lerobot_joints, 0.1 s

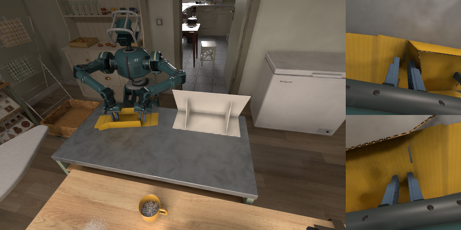R joints 102 9 -110 72 -73 77 -128, 522 -18 854, 0 0 -100, 11 -99 0, 19. L joints 89 41 -88 85 -83 81 -130, 531 171 865, 3 -22 -97, 10 -97 23, 18. Torso joints 291. Base. Camera 1360 479 1595, -77 -9 -63, -9 100 -4
{"right_j1.pos": 101.7, "right_j2.pos": 9.2, "right_j3.pos": -109.7, "right_j4.pos": 71.7, "right_j5.pos": -72.8, "right_j6.pos": 77.1, "right_j7.pos": -127.8, "right_grip.pos": 17, "left_j1.pos": 88.8, "left_j2.pos": 40.6, "left_j3.pos": -88.1, "left_j4.pos": 85.4, "left_j5.pos": -83.1, "left_j6.pos": 80.6, "left_j7.pos": -129.5, "left_grip.pos": 16, "t1.pos": 290.7, "forward.pos": 0.0, "left.pos": 0.0, "turn_left.pos": 0.0}

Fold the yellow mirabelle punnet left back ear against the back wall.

{"right_j1.pos": 101.1, "right_j2.pos": 9.1, "right_j3.pos": -110.0, "right_j4.pos": 71.5, "right_j5.pos": -73.0, "right_j6.pos": 76.6, "right_j7.pos": -128.0, "right_grip.pos": 17, "left_j1.pos": 88.7, "left_j2.pos": 33.9, "left_j3.pos": -87.8, "left_j4.pos": 76.8, "left_j5.pos": -82.9, "left_j6.pos": 81.1, "left_j7.pos": -131.5, "left_grip.pos": 16, "t1.pos": 290.3, "forward.pos": -0.1, "left.pos": 0.1, "turn_left.pos": 0.0}
